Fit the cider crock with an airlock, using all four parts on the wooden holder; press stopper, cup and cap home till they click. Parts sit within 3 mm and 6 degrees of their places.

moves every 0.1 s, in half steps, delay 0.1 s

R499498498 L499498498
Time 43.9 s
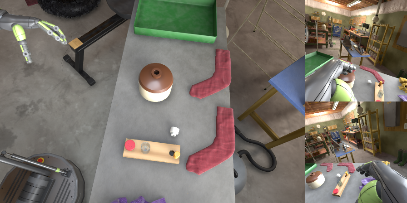C564 R426632227520562576598487485096t515488623i521606624m504606625r487607622l472604602e368665152 L419627356550563440416519450096t515512623i521394624m504394625r487393622l472396602e329663382

B503504500
B510514500
B519527500
B527537500
B531543500
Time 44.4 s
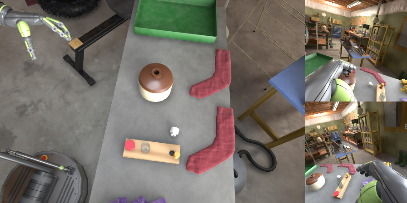C564 R431632231520561576598487485096t515488623i521606624m504606625r487607622l472604602e374665156 L425626361550563440416520450096t515512623i521394624m504394625r487393622l472396602e335663386

B531543500
B528538500
B521528500
B511515500
hold
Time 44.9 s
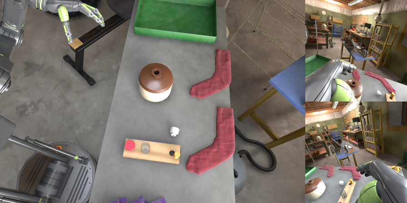C564 R454632249519562576598488485096t515488623i521606624m504606625r487607622l472604602e394665172 L448628378549563440415518450096t515512623i521394624m504394625r487393622l472396602e355663403

hold
hold
hold
hold
hold
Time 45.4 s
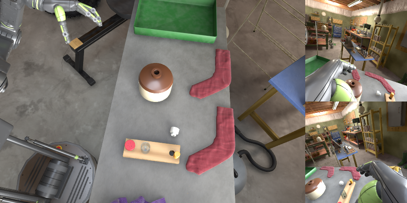C564 R452632248520562576598487485096t515488623i521606624m504606625r487607622l472604602e395665173 L446627377550563440416519450096t515512623i521394624m504394625r487393622l472396602e356663403

hold
hold
hold
Lm500501500
L500498500i498500500m500515500r500508501l500501501
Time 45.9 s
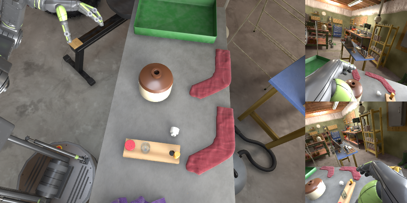C564 R452632248520562576598487485096t515488623i521606624m504606625r487607622l472604602e395665173 L446627377550563440416519450096t515512623i521394624m504394625r487393622l472396602e356663403

Li496500500m500547485r500538496l502520507
Li495500500m501555465r502563471l505552498
Lm502541453r502553450l507562471
R499498498 Li498500500m502517465r502525452l505540452
Lr501504474l502513464
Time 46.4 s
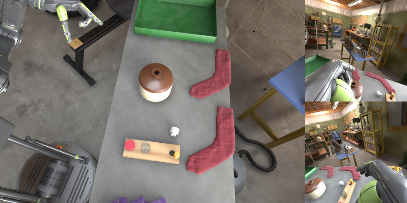C564 R453632248519562576598487485096t515488623i521606624m504606625r487607622l472604602e395665173 L446627378550563440416519450072t515512623i516396624m505454584r489459583l478458588e356663403

Ll500500483
Lr500500498
Lm500500499r500500498l500499497e511508499
Ll501499499e530522499
Ll501499499e542530498
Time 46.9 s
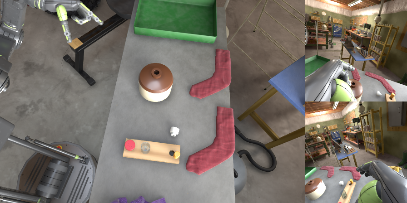C564 R453632248519562576598487485096t515488623i521606624m504606625r487607622l472604602e395665173 L446627378550563440416519450072t515512623i515394624m506457575r490460567l478461560e357663403

Le549530496
L499498498e547528495
Le550524494
Le552522493
L498498499e550520492
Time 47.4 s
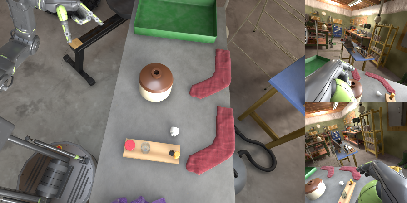C564 R453632248520562576598487485096t515488623i521606624m504606625r487607622l472604602e395665173 L447627378550563440416519450072t515512623i515394624m506457574r490460566l479461560e370671402

Le549518490
Le549516490
Le549512490
L501502496t500490502i500510502e541512489
L509508492t500488501i500511501
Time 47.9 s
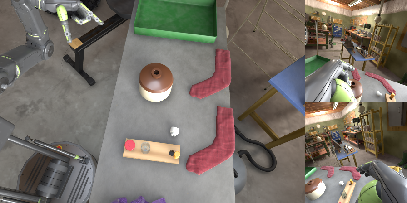C564 R453632248520562576598487485096t515488623i521606624m504606625r487607622l472604602e395665173 L447627378550563440415519450071t515512623i515395624m506457574r490460566l479461560e384675399

L523518486t500487501i500514501
L541532475503504503500t500489500i500511500
L558546467505510504500t500489500i500512500
L570556463507514504500t500499500i500501500
L579562459509516505500t500493500i500506500m500500499r500500499l500500499
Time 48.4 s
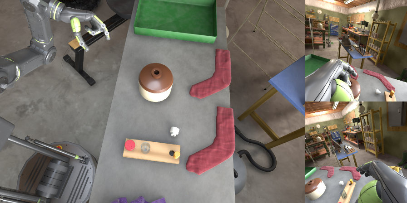C564 R453632248520562576598487485096t515488623i521606624m504606625r487607622l472604602e395665173 L457636372545565439412519455041t515492625i515416625m506457574r490460566l479461560e385679397

L580562457511518505500t500497500i500503500m499500500r500499500l500501500
L578562457513520506500t500497500m500500501r500500501
L578562457515522507500t500502500m500500501r500500501
L578562457515524507500t500495499i500507499m500500499r500500499l500500499
L580562457515526507500t500498500i499500500m500500499r500500499l500499500
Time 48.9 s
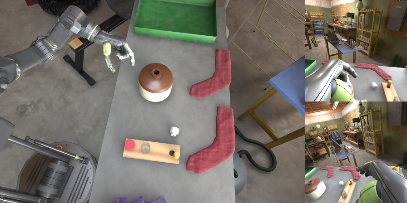C564 R453632248520562576598488485096t515488623i521606624m504606625r487607622l472604602e396665173 L479654360528575440404516476038t515490625i516419625m506457575r490460566l479462560e388677397

L580562455515526507500t500495500i500504500l500499500
L580562455515526507500t500501500i500497500m500500501r500500501
L575562458515524507500t500501500i500498500e568450502
L574562462512522508500e576472483
L574562462513522506500e584502458
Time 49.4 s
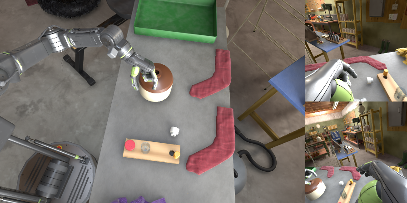C564 R453632248520562576598488485096t515488623i521606624m504606625r487607622l472604602e395665173 L499673349507584446401510502034t515487624i515420625m506457574r490460566l478461560e403664401

L575564460513522506500
L574568455511520505500
L574570456511518505500
L570568454509516505500
L568570456508514502500
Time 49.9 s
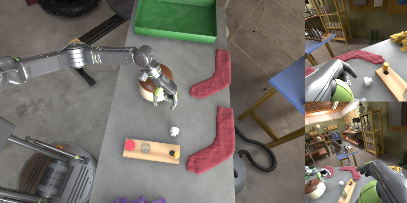C564 R453632248519562576598488485096t515488623i521606624m504606625r487607622l472604602e395665173 L519692338491589456403502523035t515488625i515419625m506457575r490460566l478461560e426668384

L563572456506510502500
L551566461
L536556469
L519540479
L505522489
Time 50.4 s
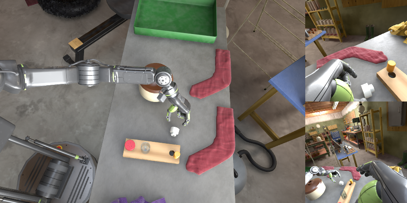C564 R453632248519562576598488485096t515488623i521606624m504606625r487607622l472604602e395665173 L533710328487590459404500529035t515488625i515419625m506457575r490460566l478461560e441668363

L501508496
hold
hold
hold
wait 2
L494494500
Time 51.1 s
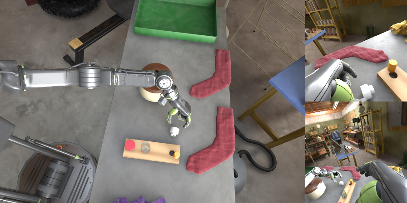C564 R453632248519562576598488485096t515488623i521606624m504606625r487607622l472604602e395665173 L534712327488590459404500529035t515488625i515419625m506457575r490460566l478461560e442669361

hold
L496494499
hold
hold
L497504497
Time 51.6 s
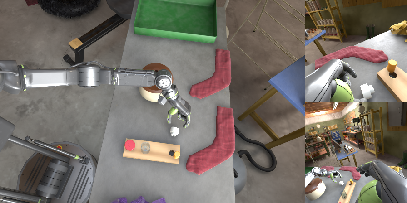C564 R453632248519562576598488485096t515488623i521606624m504606625r487607622l472604602e395665173 L534711327488590459404500529035t515488625i515419625m506457575r490460566l478461560e441669361

L495512494
L495524490
L493532488
L491536487
L493534488t500499500
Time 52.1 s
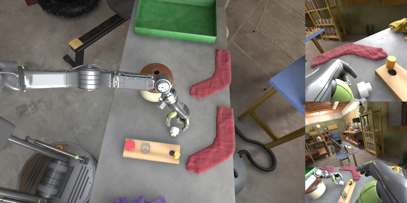C564 R453632248519562576598488485096t515488623i521606624m504606625r487607622l472604602e395665173 L533718325488590459404500529035t515488625i515419625m506457575r490460566l478461560e441671360

L495526490t500494500i500505500m500500499r500500499
L496516493t500496500i500503500r500500499
L495506496t500494499i500507499
Lt499500500i499500500r500500501
Lt500501500i500499500m500500501
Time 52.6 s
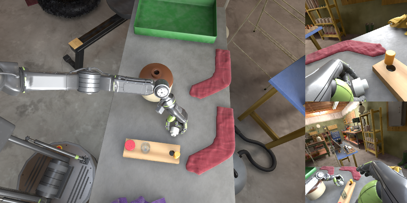C564 R453632248519562576598488485096t515488623i521606624m504606625r487607622l472604602e395665173 L533723323488590459404500529026t515482624i515425625m506457574r490460566l478461560e441673357

Lt500497500i500504500
Li500505500
Lt500495500
Lt500496500i500504500
Lt500499500i501503500r500500499
Lt500493499i501509499m500500498r500500498l501500499
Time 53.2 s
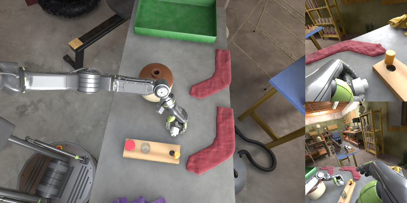C564 R453632248519562576598488485096t515488623i521606624m504606625r487607622l472604602e395665173 L533723323488590459404500529022t515479624i515427625m506457574r490460567l478461560e441673357

Lt501486497i502515497m500500497r500500497l501500497
Lt501483496i501516496m500500497r500500497
Lt502481496i502517496m500500497r500500497l501500497
Lm500500497r500500497
Lm500500497r500500497l500500498
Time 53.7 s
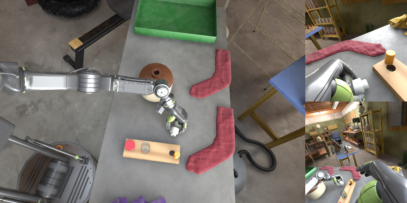C564 R453632248519562576598488485096t515488623i521606624m504606625r487607622l472604602e395665173 L533723323488590459404500529020t515478624i515430625m506457571r490460563l479460557e441673357

Lm500500497r500500497l500500498
hold
Lm500500497r500499497l500499498
L498486499
L496472501m500500497l500499498
L492454514505500497500
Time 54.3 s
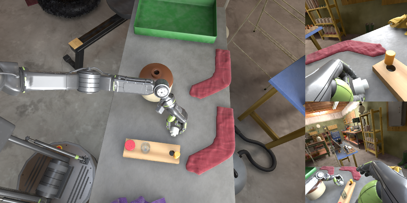C564 R453632248519562576598488485096t515488623i521606624m504606625r487607622l472604602e395665173 L533723323488590459404500529020t515478624i516429625m506457565r490459558l479460553e441673358

L485444529508502494500m500499498r499499499l500499499
L480438540516508488500
L477444541524512482500
L476452537529512480500m500499500r500498499
L478462531530512478500
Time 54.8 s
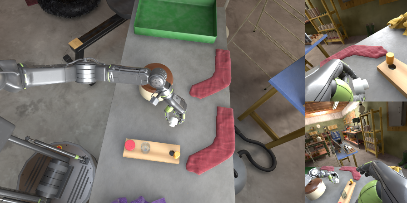C564 R453632248519562576598488485096t515488623i521606624m504606625r487607622l472604602e395665173 L529709332495595471406505534020t515478624i516429625m506456563r490458557l478458551e435672369

L481466528530514478500
L481468528529514480500
L482470526527512479500
L482472526528512477500
L482474526530514478500
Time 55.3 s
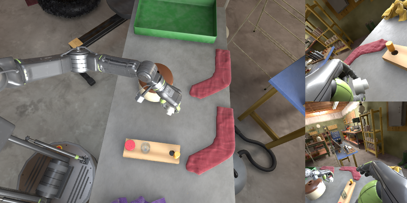C564 R453632248519562576598488485096t515488623i521606624m504606625r487607622l472604602e395665173 L525701341513599497413513547021t515478624i516429625m506455563r490457556l478458551e428669381

L482474524529514480500e477480535
L482476524529512480500
L482478524530512478500
L482478524530512478500
L482478526527512479500
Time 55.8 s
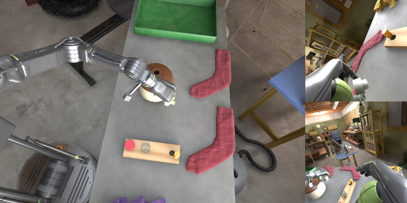C564 R453632248519562576598488485096t515488623i521606624m504606625r487607622l472604602e395665173 L522695349535591521422515561021t515478624i516429625m506455563r490457556l478458551e421665391

L481478528527512479500
L483478528530512478500
L483478530530512478500
L480478532530512478500
L479478535530512478500t503482496
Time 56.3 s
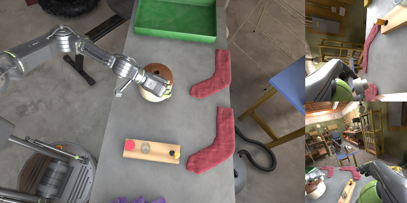C564 R453632248519562576598488485096t515488623i521606624m504606625r487607622l472604602e395665173 L518690358555574538433513573021t515478624i516429625m506455563r490457556l478458551e413658399

L478478537529512480500
L476476545529512480500
L475474549527512479500e474398525
Re500502500 L477480543519510485500e490374514
L480486538513506491500e500380500
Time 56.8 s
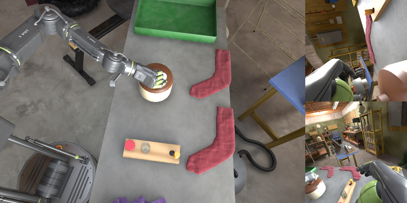C564 R453632248519562576598488485096t515488623i521606624m504606625r487607622l472604602e395665173 L513683371573549548443504582021t517478624i516429625m506455563r490457556l478458551e403640407

L479488542507502496500
L481498534
L489508524501500498500
L492512512
hold
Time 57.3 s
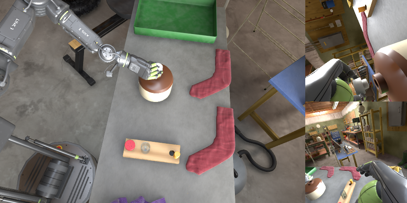C564 R453632248519562576598488485096t515488623i521606624m504606625r487607622l472604602e396665173 L509682380577542548446501584021t517478624i516429625m506455563r490457556l478458551e402622407

hold
hold
hold
L498494501
L496494505502500501500
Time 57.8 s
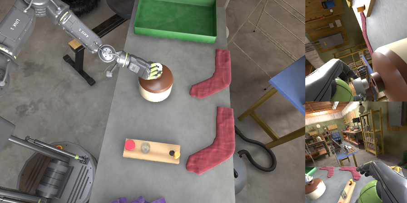C564 R453632248519562576598488485096t515488623i521606624m504606625r487607622l472604602e396665173 L509683381577542548446501584021t517478624i516429625m506455563r490457556l478458551e401622408

L494500505
L495506503504500501500
L498504501
Lt500483496
L496498499
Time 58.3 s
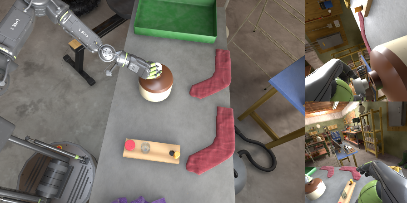C564 R453632248519562576598488485096t515488623i521606624m504606625r487607622l472604602e396665173 L509684382576542549446499584021t517478624i516429625m506455563r490457556l478458551e401622408

hold
hold
L498502499498500499500
L498510499496500499500
L496514499
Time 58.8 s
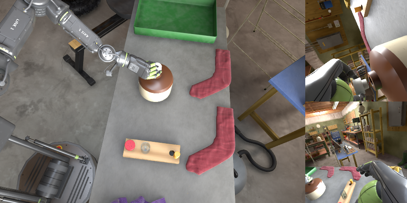C564 R453632248519562576598488485096t515488623i521606624m504606625r487607622l472604602e396665173 L509685382576542549446500584021t516478624i516429625m506455563r490457556l478458551e401622408

L496516499
L498516499
L498514499
L496508499
hold
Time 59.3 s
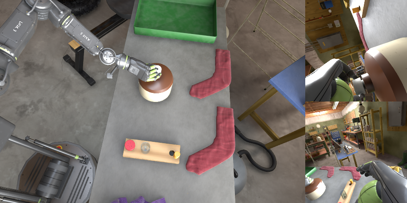C564 R453632248519562576598488485096t515488623i521606624m504606625r487607622l472604602e396665173 L509690382577543548446501584021t516478624i516429625m506455563r490457556l478458551e402627408

hold
Lt501487497i501513497
Lt500496499i500504499
Lt500501500i500499500
Lt500503500i500497500
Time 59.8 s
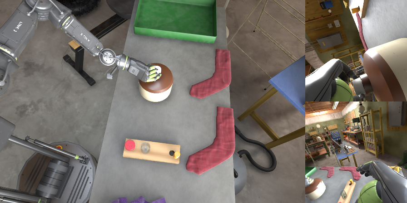C564 R453632248519562576598488485096t515488623i521606624m504606625r487607622l472604602e396665173 L508690382577543548446501584022t516478624i515428625m506455563r490457556l478458551e402627408

Lt500505500i500495500
Lt500510500i501490500m500501505r500502503l501502502
Lt499507500i500493500m500500506r500503504l501502503
Lm500500506r500502507l500502506
Lm500500506
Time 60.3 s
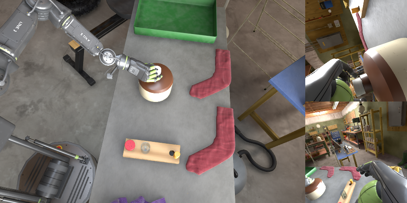C564 R453632248519562576598488485096t515488623i521606624m504606625r487607622l472604602e396665173 L508690382577543548446501584035t515487624i515419626m506455568r490459559l479460554e402627408

Lm500501505r500501503
L498496499r500500502l501500502
L499486498r500500502
L498476499499500502500m500500501r500500502l501500502
L494464505492500512500l500500501
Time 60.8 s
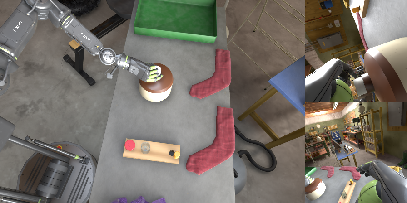C564 R453632248519562576598488485096t515488623i521606624m504606625r487607622l472604602e396665173 L509689382576543548446501584036t515488624i515419625m506456574r490460565l479461559e402626408

L493456508485500523500r500500501
L487462517483500528500
L482480524483500528500
L484496524485500523500
L487510521488500517500
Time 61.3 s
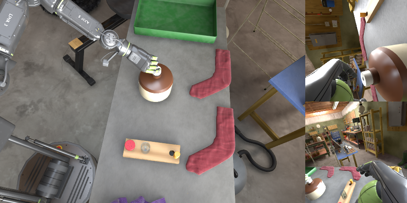C564 R453632248519562576598488485096t515488623i521606624m504606625r487607622l472604602e396665173 L505682387565564541446500584036t515488624i515419625m506456574r490460566l479461560e401610405

L490518514
L493520504
L491520502500500500500
L491526503
L491530503
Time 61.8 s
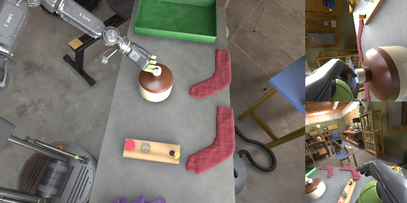C564 R452632248520562576598487485096t515488623i521606624m504606625r487607622l472604602e396665173 L504686389562569538446501584036t515488624i513417625m506456574r490460566l479461560e401610405

L490538505i503502501
L491546503
L489550503i504505501
L489552503i505506501
L491550503
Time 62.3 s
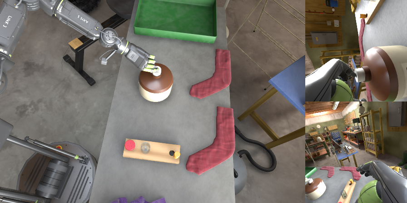C564 R451632248520562576598487485096t515488623i521606624m504606625r487607622l472604602e396665173 L503687389564566538446505584037t515488624i512415625m506456574r490460566l479461560e399616407

Li506507501
Li506507501
Li506508501
L490542505
L493536504i507508501
L495526503
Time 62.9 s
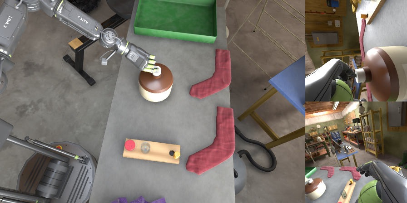C564 R452632248520562576598487485096t515488623i521606624m504606625r487607622l472604602e396665173 L504687389565567537446505584036t515488624i513417625m506456574r490460566l479461560e399616407

L495518503i507508500
L497508503i508507500
L498502501
L496494499
L494484498
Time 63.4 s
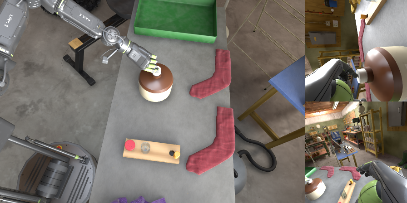C564 R453632248520562576598488485096t515488623i521606624m504606625r487607622l472604602e396665173 L505686389562569538446503584035t515488624i517420625m506456574r490460566l479461560e401611405

L497462497i500499501
L495448496i497496500
L495452496i496495500
L497468497i496496500
L498484499i497498500
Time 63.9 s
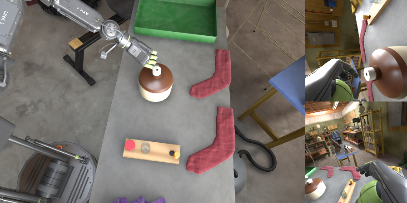C564 R453632248519562576598488485096t515488623i521606624m504606625r487607622l472604602e396665173 L504677389561569539446500584034t515488624i518421626m506456574r490460566l479461560e400601402

hold
hold
hold
hold
L497496495501502498500
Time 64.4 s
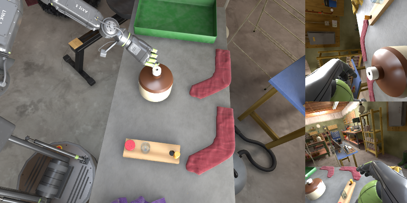C564 R453632248519562576598488485096t515488623i521606624m504606625r487607622l472604602e396665173 L504676389561570539446500584035t515488624i515419626m506456574r490460566l479461560e400600401

L498500491505508497500
L498506485511516497500
L496510478518526497500
L497514470523534494500
L497516461528540490500
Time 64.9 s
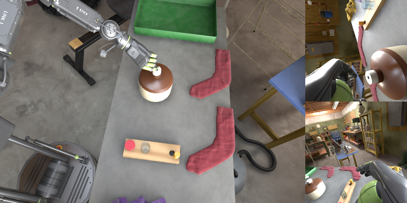C564 R453632248519562576598488485096t515488623i521606624m504606625r487607622l472604602e396665173 L504678385568564536459492591035t515488624i515419626m506456574r490460566l479461560e400603402

L497518453534548485500
L496518444539556481500
L495520440542562477500
L495518434546568472500
L493518425550572465500
